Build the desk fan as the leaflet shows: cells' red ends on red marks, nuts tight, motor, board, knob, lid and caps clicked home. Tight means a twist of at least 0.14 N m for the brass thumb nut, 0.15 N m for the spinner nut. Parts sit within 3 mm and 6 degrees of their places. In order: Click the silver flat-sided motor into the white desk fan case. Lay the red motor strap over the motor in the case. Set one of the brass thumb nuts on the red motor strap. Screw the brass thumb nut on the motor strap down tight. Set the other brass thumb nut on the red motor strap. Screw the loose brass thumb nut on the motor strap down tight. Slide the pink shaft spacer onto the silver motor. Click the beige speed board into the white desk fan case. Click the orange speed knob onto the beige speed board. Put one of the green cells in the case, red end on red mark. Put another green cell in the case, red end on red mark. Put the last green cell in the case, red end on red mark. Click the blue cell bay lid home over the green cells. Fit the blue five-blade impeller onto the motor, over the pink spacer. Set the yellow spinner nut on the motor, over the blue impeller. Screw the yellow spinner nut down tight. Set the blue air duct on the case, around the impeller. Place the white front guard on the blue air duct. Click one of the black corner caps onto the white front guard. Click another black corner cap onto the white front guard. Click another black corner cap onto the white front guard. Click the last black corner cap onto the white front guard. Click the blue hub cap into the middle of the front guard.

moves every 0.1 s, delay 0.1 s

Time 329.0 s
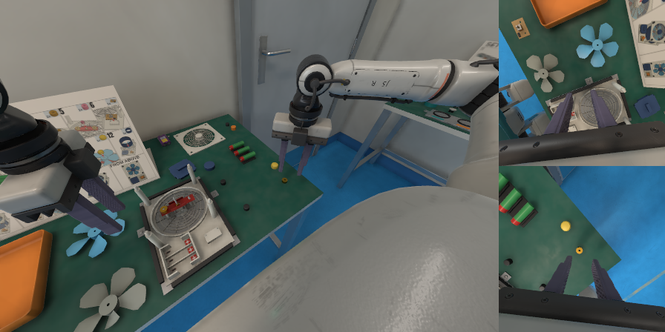C546 R532596337501600500597499478044e605527317 L431581287500600501464499593039e389513228 E466546

R498516506501490501500 L469500449e479508445
R500505503501497500500 L468500449e483510443
R500500500 L468501448e489511441
R500500500500500500500 L468501449
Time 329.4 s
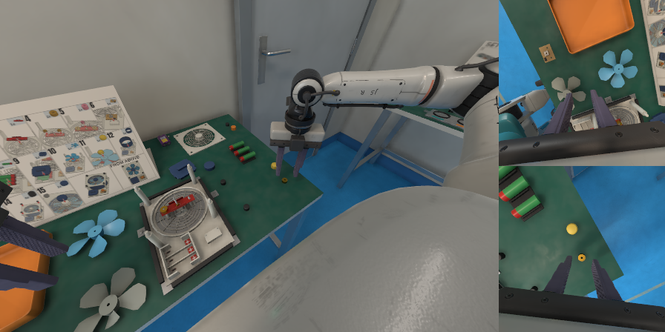C546 R532602339501600500600499491044e603528319 L418580265501600501464499593039e380516203 E466546

R500500500 L468501449
L468501450
L472501455
L477500463
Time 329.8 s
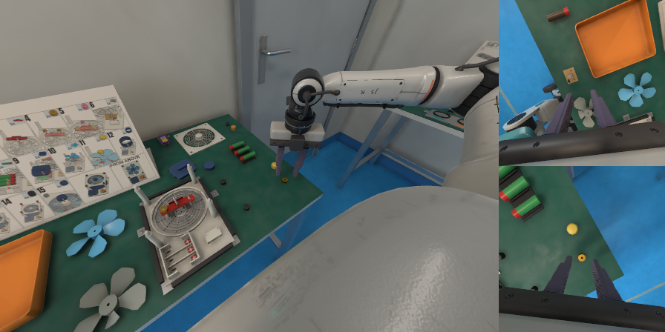C546 R532602339500600500600500491044e603528319 L404580244501600501464499593039e379524176 E466546

L486500478
hold
hold
hold
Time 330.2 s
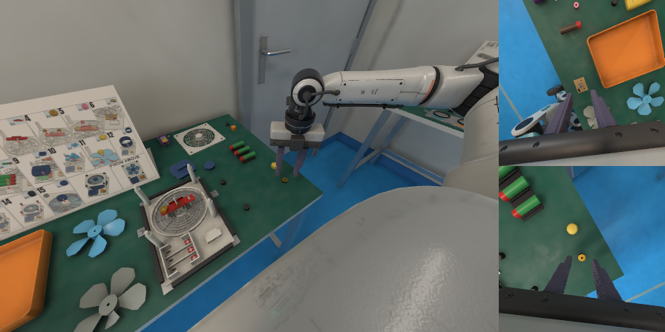C546 R532602339500600500600500491044e603528319 L399580236501600500464500593039e382529164 E466546

R500510499500500500488
R500519500
R500520500
R500515500
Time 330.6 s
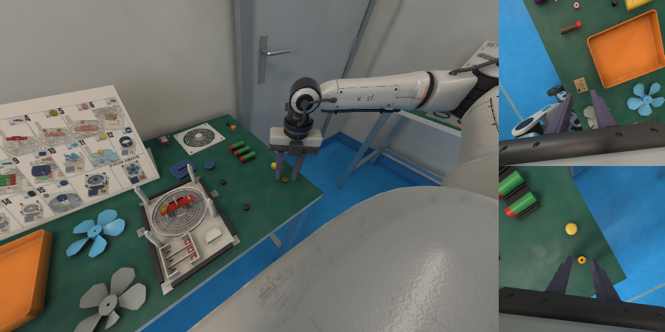C546 R532607339501600500600499491032e603528319 L399580236500600500464500593039e382529165 E466546

R500509500
hold
hold
R500499500500500500468
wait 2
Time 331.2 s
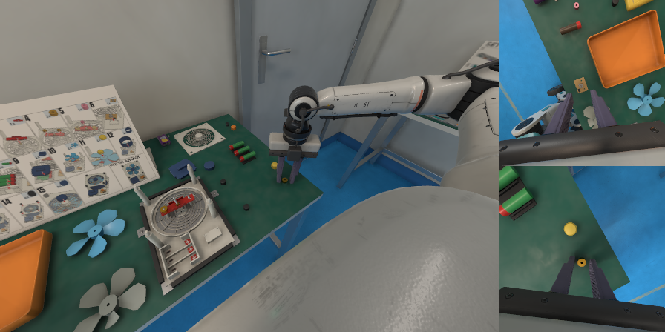C546 R532610339501600500600499491032e602529320 L399580236500600500464500593039e382529165 E466546

hold
hold
hold
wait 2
R499487500500498500500
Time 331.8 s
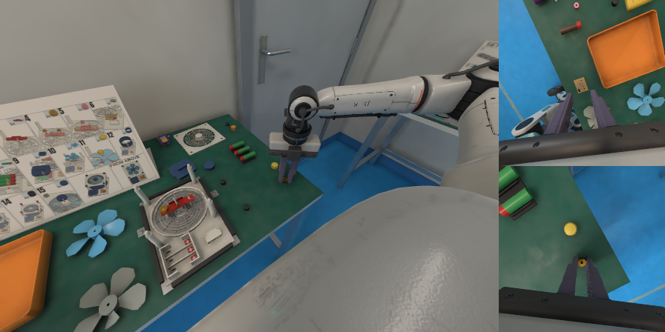C546 R532610339501600500600499491017e602529320 L399580236500600500464500593039e382529165 E466546

R495474499500494500500e499491500
R483468494500486500500e489483506
R470468489500478500500
R459475487500473500500
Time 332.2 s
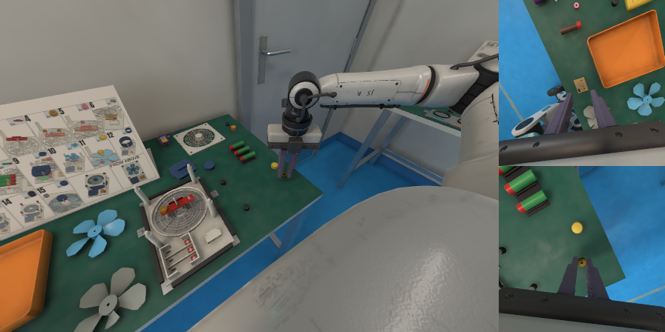C546 R528601338500600500600500502017e600526320 L399580236500600500464500593039e382529165 E466546

R455485485500470500500
R454494485500469500500
R455498486500469500500
R456499486499469501500e457489511
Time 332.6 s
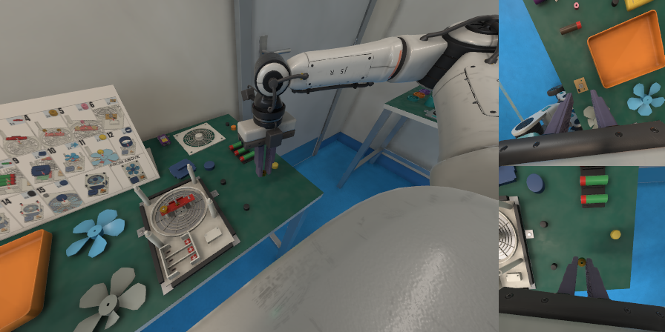C546 R509593332501600501590499544017e583517328 L399580236500600500464500593039e382529165 E466546

R457499486499469501500
R457500486500469501500
R456501485500469501500
R454500485500470501500
